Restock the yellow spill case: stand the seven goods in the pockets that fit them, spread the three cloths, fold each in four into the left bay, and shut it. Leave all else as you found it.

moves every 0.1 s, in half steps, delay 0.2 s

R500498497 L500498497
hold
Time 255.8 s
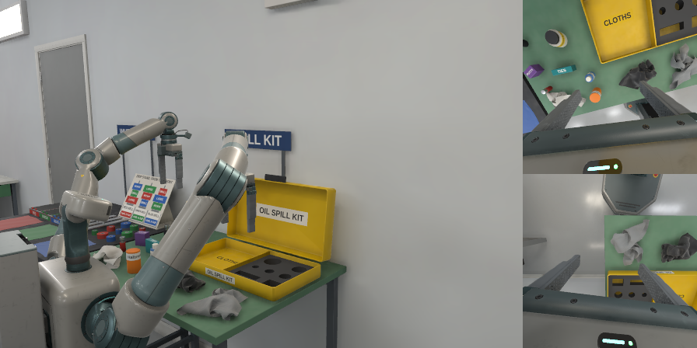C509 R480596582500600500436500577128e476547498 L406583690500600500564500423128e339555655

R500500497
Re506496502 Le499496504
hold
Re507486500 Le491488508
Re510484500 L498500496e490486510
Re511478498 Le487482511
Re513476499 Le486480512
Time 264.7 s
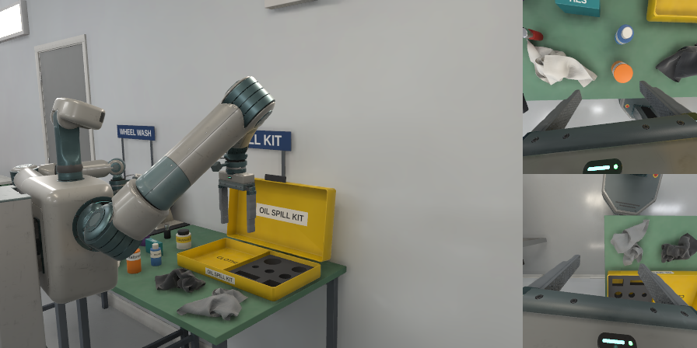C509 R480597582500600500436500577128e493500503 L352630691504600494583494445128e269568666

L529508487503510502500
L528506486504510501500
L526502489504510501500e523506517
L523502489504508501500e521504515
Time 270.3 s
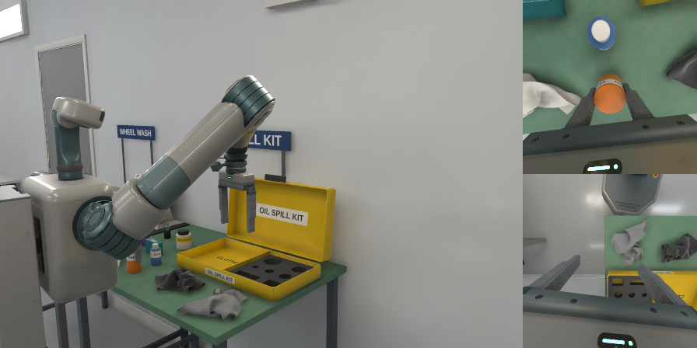C509 R480596582500600500436500577128e493499503 L364662687500600500574500433057e281576675

L500480497
L500460497
L500440497
L504418498
L514406501
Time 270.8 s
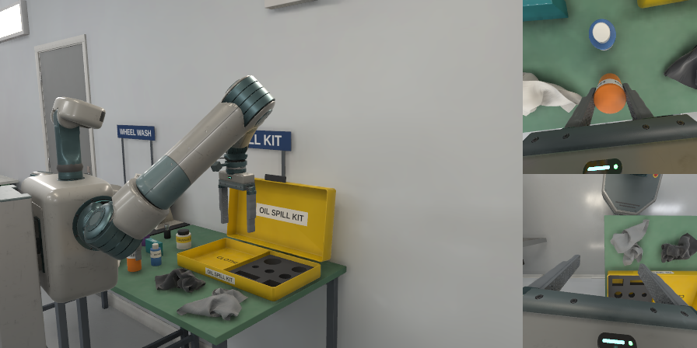C509 R480597582500600500436500577128e493499503 L364658687500600500575500433057e281576674

L534404505
L553410509
L573420516e574498542
L585432520e586498546
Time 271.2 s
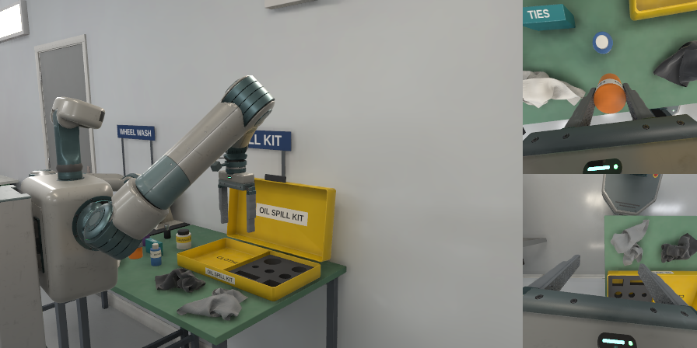C509 R480596582500600500436500577128e493499503 L367644688500600500575500433057e281574675

L583444519e588494542
L572454513e577496534
L553464509
L534476505
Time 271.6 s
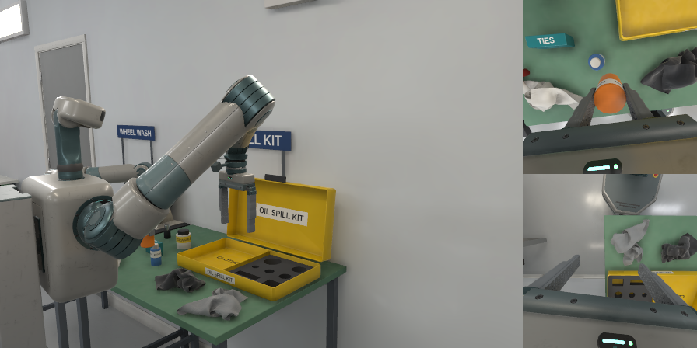C509 R480597582500600500436500577128e493499503 L380634691500600500575500433057e294574681

L516486502
L507492500
hold
hold
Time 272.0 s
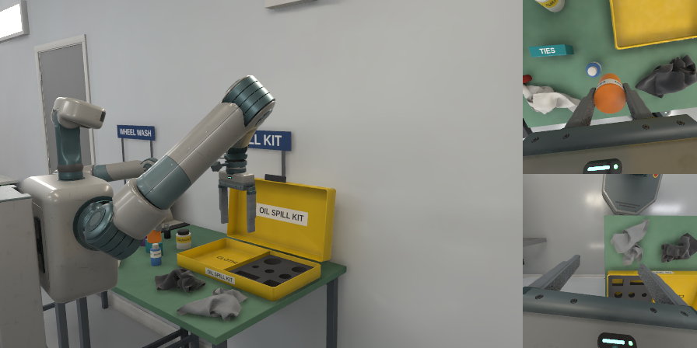C509 R480596582500600500436500577128e493499503 L385630692500600500575500433057e301573684

hold
B500500499
B500503493
B500508480
L500496497 B500514466
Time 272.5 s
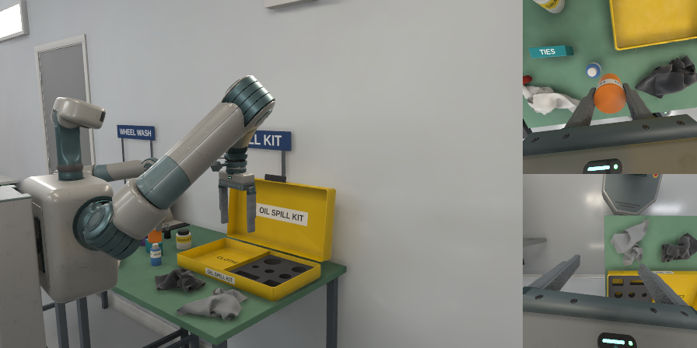C509 R480597582500600500436500577128e493499503 L386630693500600500574500433057e302573684

B500520453
B500525442
B500528433
B500530427
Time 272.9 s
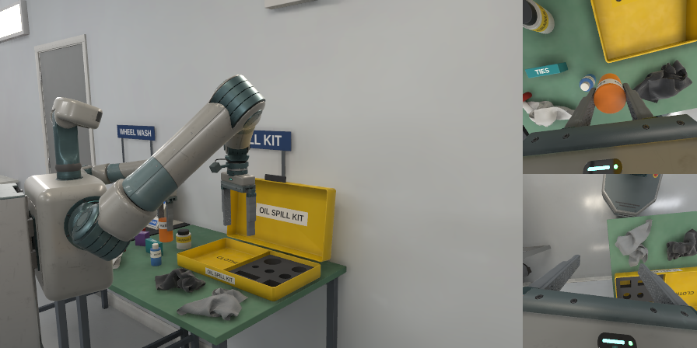C509 R482597573500600500445500583128e487499495 L400630694500600500566500425057e313573693

B500531424
B501531425
B501529428
B500527434
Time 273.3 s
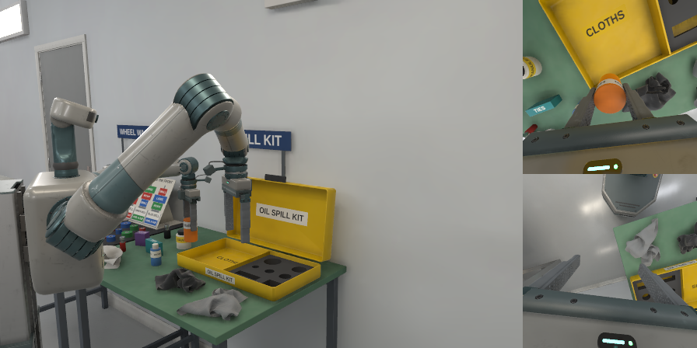C509 R481596557500600500464500593128e470499480 L428630692500600500549500413057e341573710

B500523444
B500518455
B500513468
B500507482
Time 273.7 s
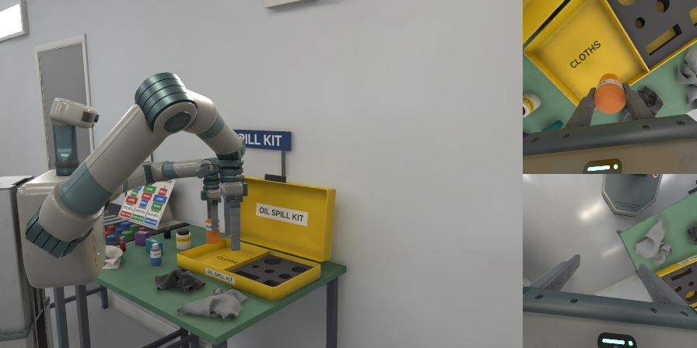C509 R478597543500600500482500598128e452499469 L450630686500600500532500405057e371573720

hold
hold
hold
hold
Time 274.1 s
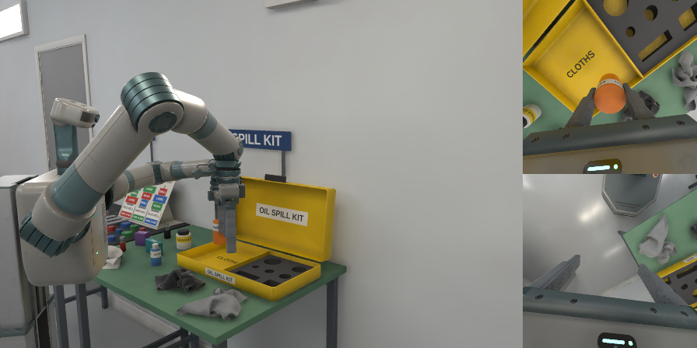C509 R477597540500600500486500599128e446499466 L456630684500600500528500404057e381573721

hold
hold
hold
hold
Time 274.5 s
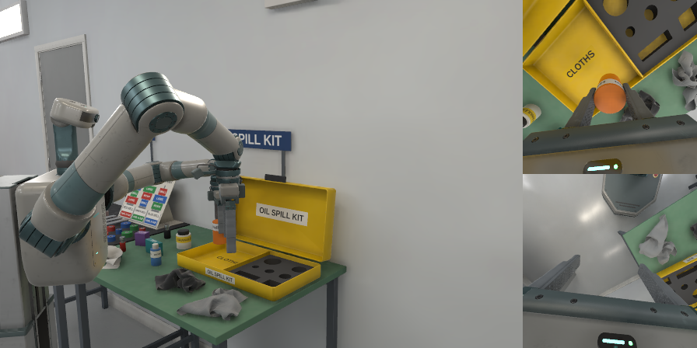C509 R477596540500600500486500599128e446499466 L456630684500600500528500404057e380573721

L506496495500498500500
L515498493500496500500
L534498490500492500500
L553500485500490500500
L578500478501486498500
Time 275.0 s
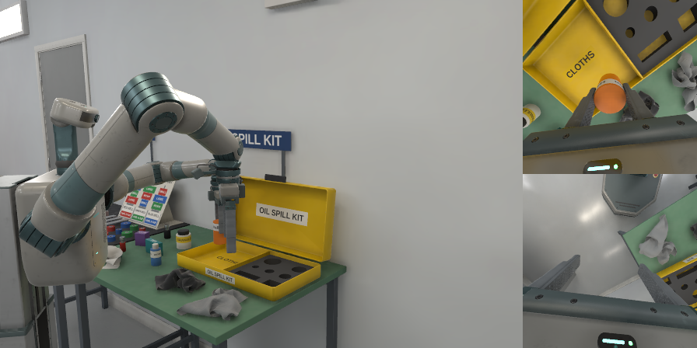C509 R477596540500600500486500599128e446499466 L457630683500600500529500404057e381574721

L595502473501482498500
L609504471501478498500
L615504468501476498500
L618504468501476498500e611502447
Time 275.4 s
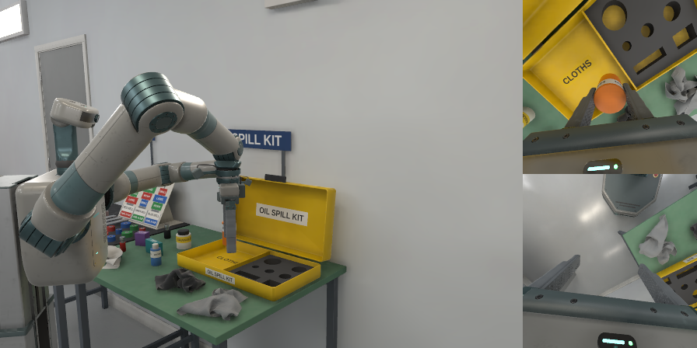C509 R477597540500600500486500599128e446499466 L468631681500600500536500407057e392575718

L621502467501476498500
L621502467501476498500
L621504467501476498500
L620504469501476498500
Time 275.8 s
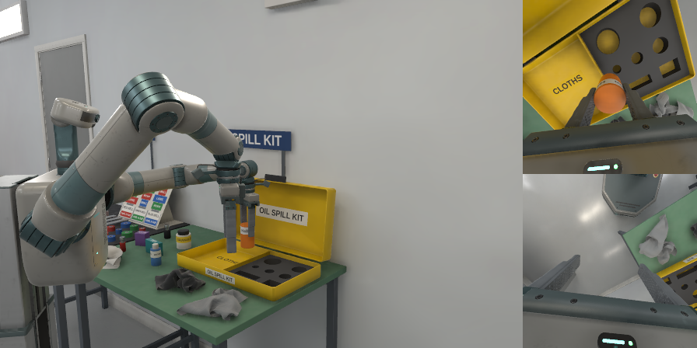C509 R477596540500600500486500599128e446499466 L487632676499600500548500412057e410575710

L620504469502476497500
L621504467502476497500
L620504469502476497500e603488397
L613508469501476498500
